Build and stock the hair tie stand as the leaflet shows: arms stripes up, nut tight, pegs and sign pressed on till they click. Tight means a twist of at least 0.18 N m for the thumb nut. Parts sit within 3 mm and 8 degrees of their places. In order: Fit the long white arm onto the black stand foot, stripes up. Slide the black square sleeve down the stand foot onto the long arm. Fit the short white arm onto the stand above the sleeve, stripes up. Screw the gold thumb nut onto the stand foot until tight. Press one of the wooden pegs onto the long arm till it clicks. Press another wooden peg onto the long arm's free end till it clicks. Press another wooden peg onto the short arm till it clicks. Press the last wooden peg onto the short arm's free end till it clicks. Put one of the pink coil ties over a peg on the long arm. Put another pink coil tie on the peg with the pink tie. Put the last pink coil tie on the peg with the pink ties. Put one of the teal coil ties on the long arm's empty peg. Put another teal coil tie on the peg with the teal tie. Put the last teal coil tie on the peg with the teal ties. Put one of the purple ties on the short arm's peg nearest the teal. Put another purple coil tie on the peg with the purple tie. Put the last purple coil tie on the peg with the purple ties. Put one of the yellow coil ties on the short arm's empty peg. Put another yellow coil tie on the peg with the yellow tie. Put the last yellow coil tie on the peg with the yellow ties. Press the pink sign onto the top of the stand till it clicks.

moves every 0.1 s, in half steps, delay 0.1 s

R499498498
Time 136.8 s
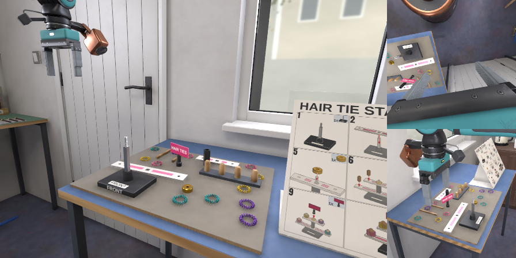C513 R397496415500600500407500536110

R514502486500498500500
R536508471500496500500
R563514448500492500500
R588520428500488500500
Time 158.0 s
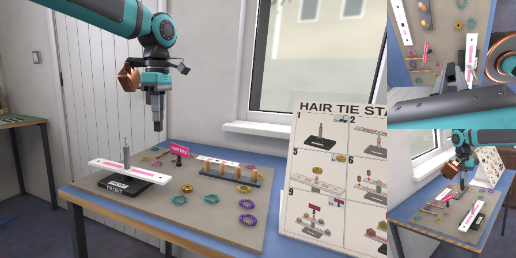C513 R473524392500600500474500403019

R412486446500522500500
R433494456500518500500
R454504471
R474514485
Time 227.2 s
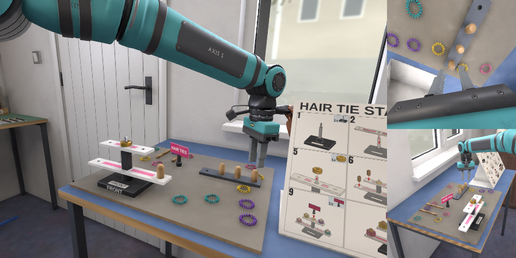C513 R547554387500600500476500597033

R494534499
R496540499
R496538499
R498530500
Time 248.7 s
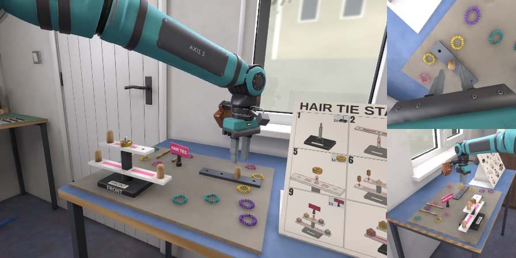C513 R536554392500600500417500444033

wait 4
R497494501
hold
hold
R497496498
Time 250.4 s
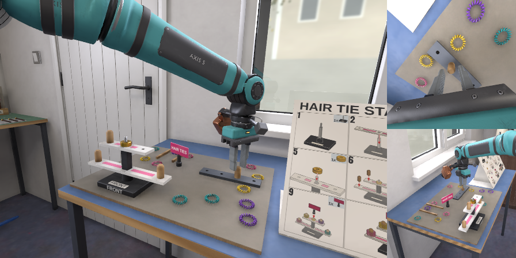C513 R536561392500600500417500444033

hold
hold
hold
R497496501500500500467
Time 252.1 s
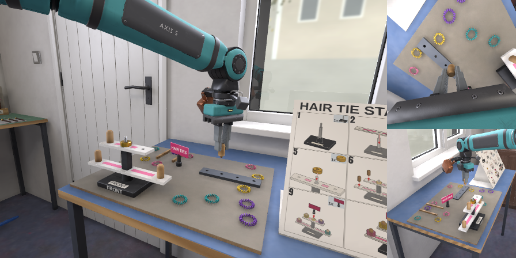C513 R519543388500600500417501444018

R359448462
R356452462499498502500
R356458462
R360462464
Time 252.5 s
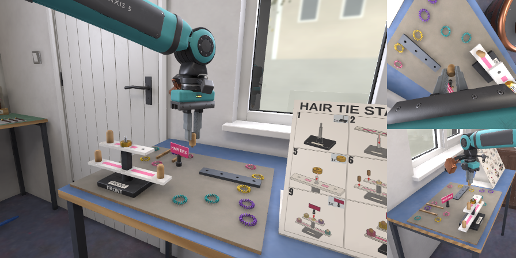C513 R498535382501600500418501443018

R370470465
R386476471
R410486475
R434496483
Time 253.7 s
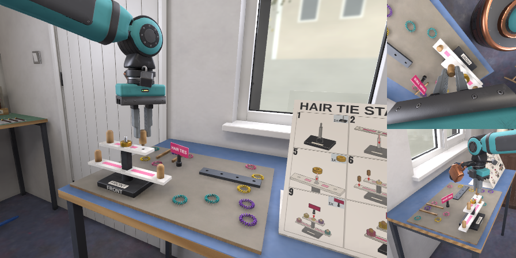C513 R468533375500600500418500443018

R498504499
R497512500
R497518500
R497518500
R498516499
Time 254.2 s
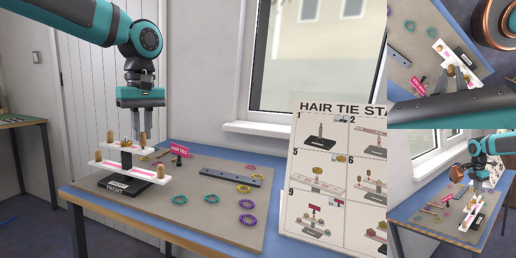C513 R468535375500600500418500443018

R498516499500498500500
R498518499
R498520499
R498518499
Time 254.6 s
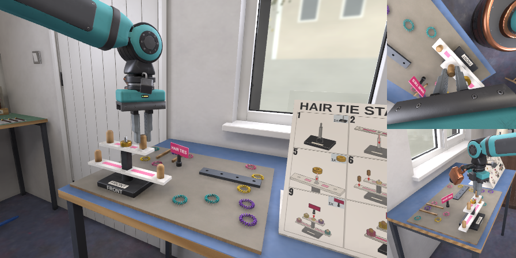C513 R468536375500600500418500442018

hold
R498506499
R498500499
R498496499
R498494499
hold
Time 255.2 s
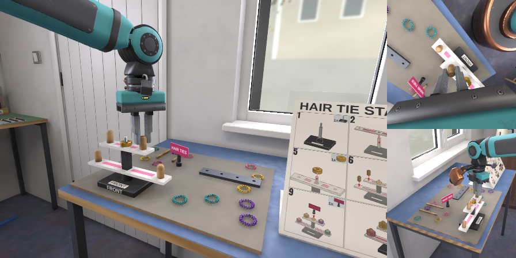C513 R468537375500600500419500442018

hold
R498494499501500498510
R498494499501500498508
hold
hold
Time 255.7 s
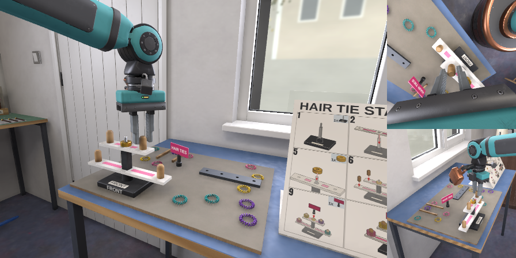C513 R468536375500600500419500442026

R498494499
R500478500
R504460501500500500527
R521450508
R543452519500496500500
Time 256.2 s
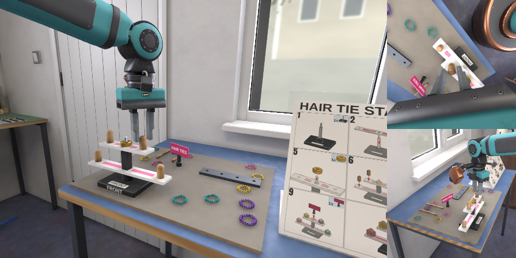C513 R469534375500600500419501442026

R575468536500494500500
R601486548500492500500
R619504558500490500500
R626518559500490500500
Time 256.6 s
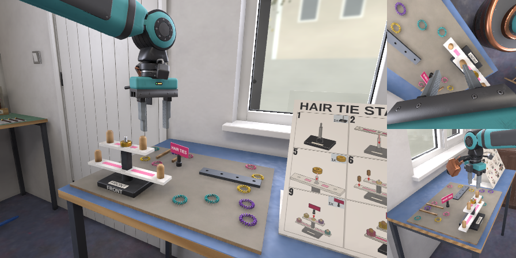C513 R478528380500600500420500440053

R626528559500490500500
R626534559500490500500
R625540558501490498500
R625542560501490498500
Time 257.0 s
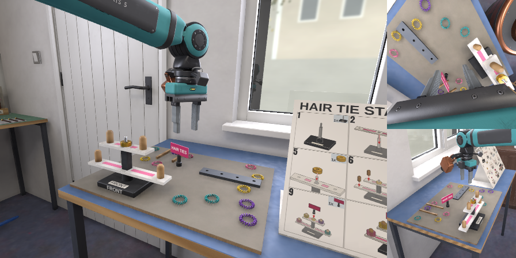C513 R498532389499600500423500436053

R622546557500490497500
R623548557500490497500
R620552558499490499500
R619554557500490500500
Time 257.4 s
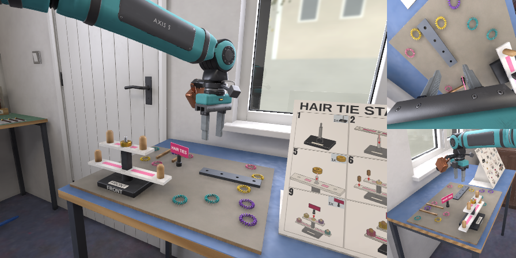C513 R518539399500600500427500432053

R618558556500490500500
R616560556501490499500
R609558550501490499500
R597556546501492499500
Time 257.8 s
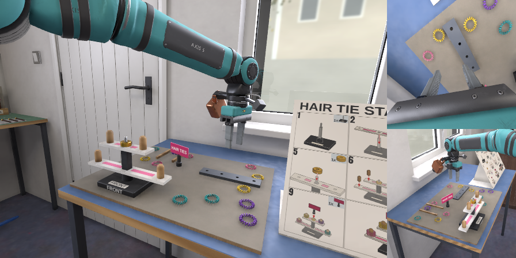C513 R537549408499600500431499428053

R575550536501494499500
R558544528500496497500
R535536517
R518530508
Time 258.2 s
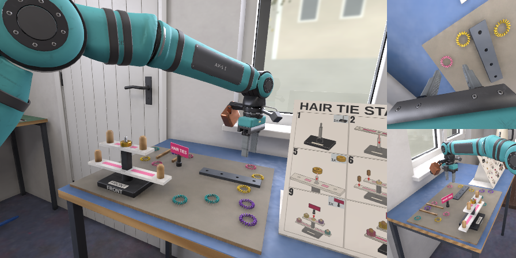C513 R551557414499600500434500425053

hold
hold
hold
R497498500
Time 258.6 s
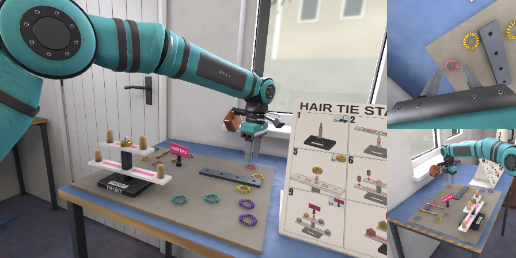C513 R553562416500600500434500425053

hold
hold
R499516498
R499532498
R499542498
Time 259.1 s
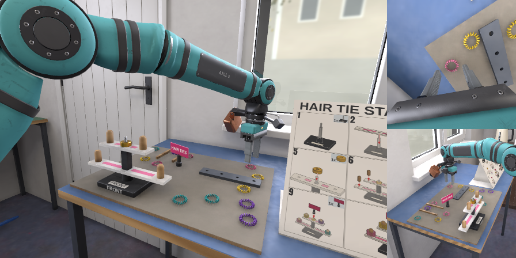C513 R553563416500600500434500425053

R497538500
R496524498
hold
hold
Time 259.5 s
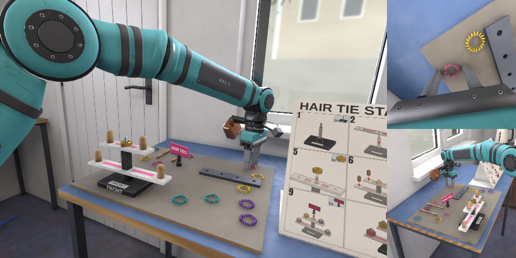C513 R553569416500600500434500425053

hold
hold
R497496500500500500480
hold
hold
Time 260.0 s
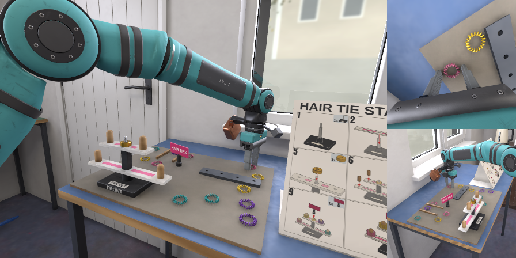C513 R553569416500600500434500425038

hold
R490486498
R476466494
R450444491
R419428483
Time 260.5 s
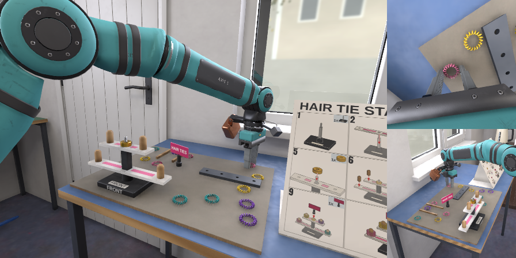C513 R552567415500600500434500425038

R394422479
R378422476500502500500
R373426475
R367430475
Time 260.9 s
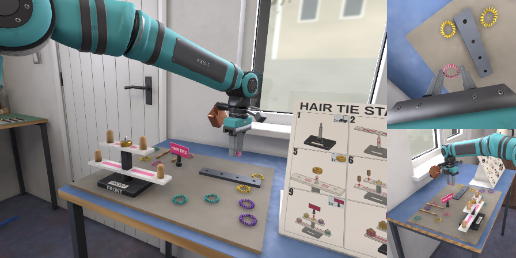C513 R536556412501600500434501425038

R366434474501502502500
R364436473
R364440473
R361442474499502501500
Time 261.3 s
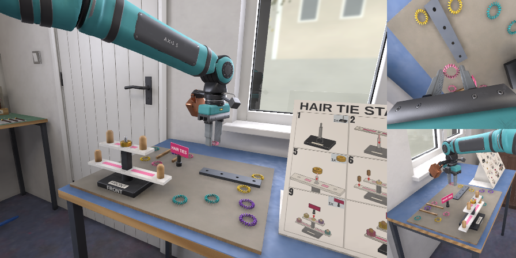C513 R515546408501600501433501426038

R360444473499502501500
R360446473
R358450472501502501500
R358452472501502501500
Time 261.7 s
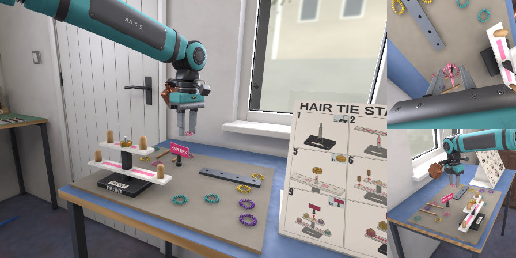C513 R494537404501600500432500426038

R358456472
R357460472500502500500
R355464474
R354468472499504501500
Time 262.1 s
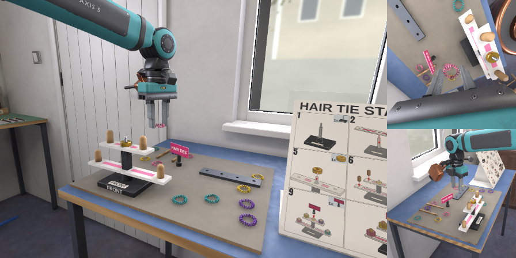C513 R472531400501600500432501427038

R354476472
R352484471
R358500472501502501500
R368514474501502501500
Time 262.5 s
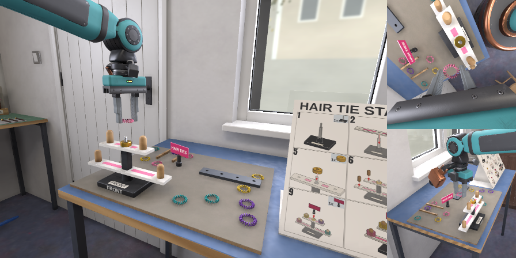C513 R449528396501600500430500428038

R390536478
R418554484
R448570489
R472578494
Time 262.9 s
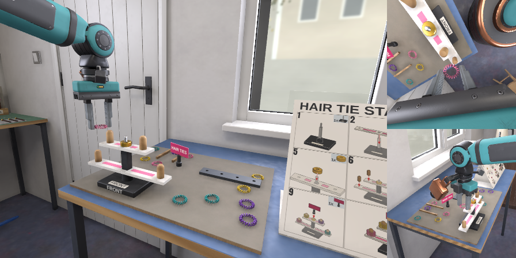C513 R432533393501600500430500429038

R489574497
R496560499
R499540499
R499520499
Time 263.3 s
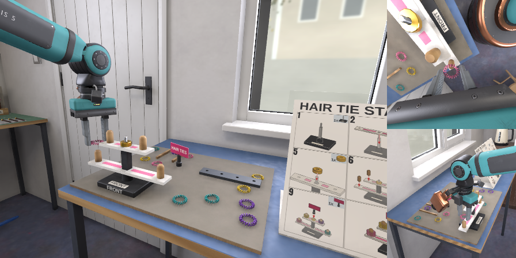C513 R430545393500600500430500429038

hold
hold
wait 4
R500500497
hold
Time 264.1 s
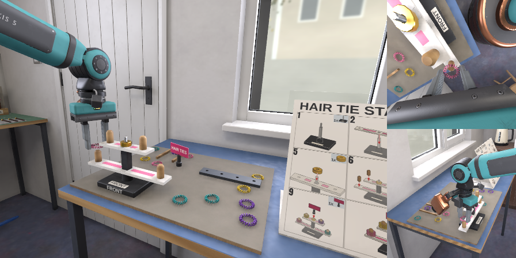C513 R430547393500600500430500429038

hold
hold
hold
R500514500
R500530500
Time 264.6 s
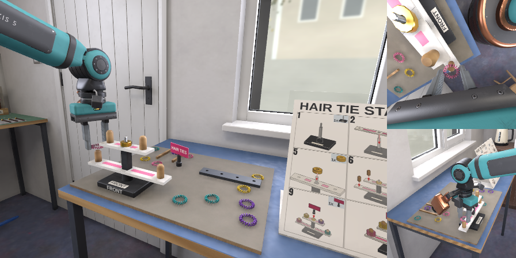C513 R430547393500600500430500429038

R500544500
R500548497
R500542497
R500534497
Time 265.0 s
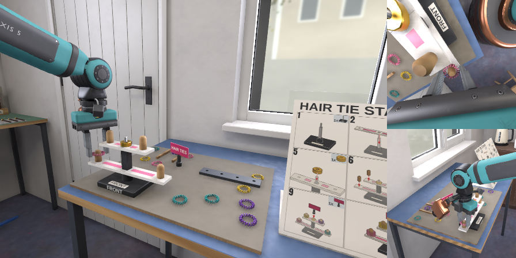C513 R430554393500600500430500429038

R499520499
R499510499
hold
hold
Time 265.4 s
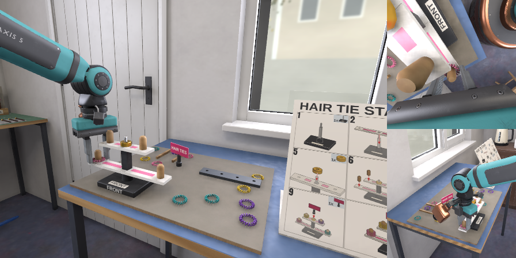C513 R430557393500600500430500429038

hold
R499498499500500500510
R499498499500500500507
hold
hold
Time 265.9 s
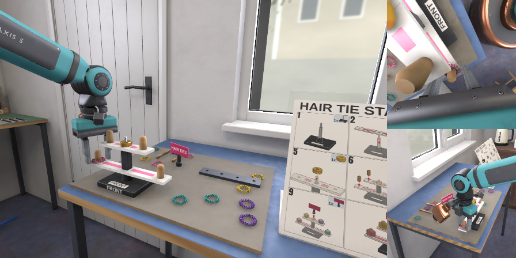C513 R430558393500600500430500429045

R500494500
R500472500
R500446500
R503412500
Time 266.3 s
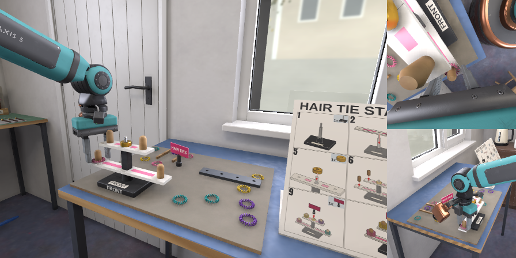C513 R430556393500600500430500429045

R508388503500500500507
R523382512500496500500
R541386522500494500500
R563406536500490500500
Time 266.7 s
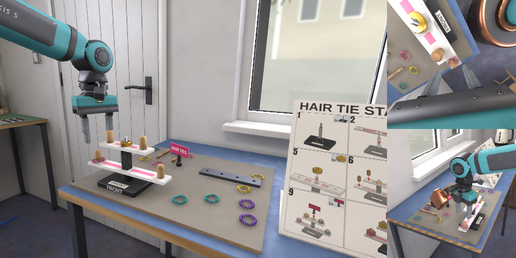C513 R432540394500600500431500428052

R581428547500486500500
R597458557500482500500
R609486564500480500500
R614518565499480498500
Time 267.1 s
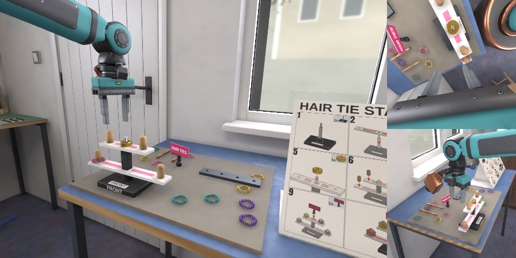C513 R444529401500600501436500423052

R611544564499482498500
R601572556499484498500
R587590548502486499500
R567606537502488499500
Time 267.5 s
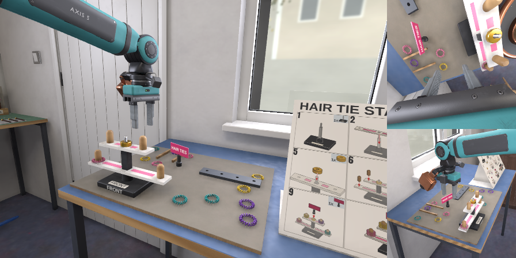C513 R462536411500600500444499417052

R548612528
R528606518
R514592508
R506568501500498500500
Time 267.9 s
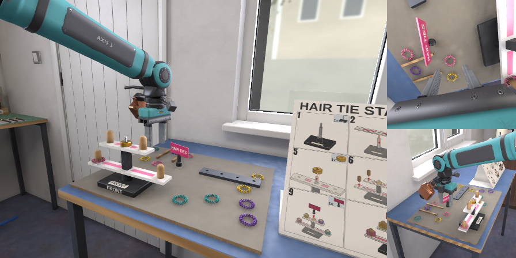C513 R469553416500600500448500415052

R502548499
R500528500
hold
hold
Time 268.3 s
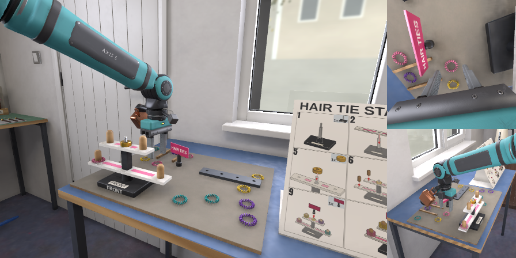C513 R470562416499600500448500414052

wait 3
R497506499
R497516502
R498528504
R499534503
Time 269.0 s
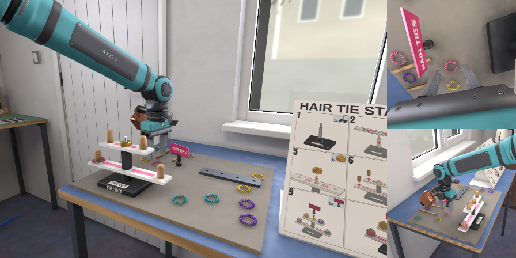C513 R470563416499600500448500414052

R500532500
R499526498
R499516498
hold
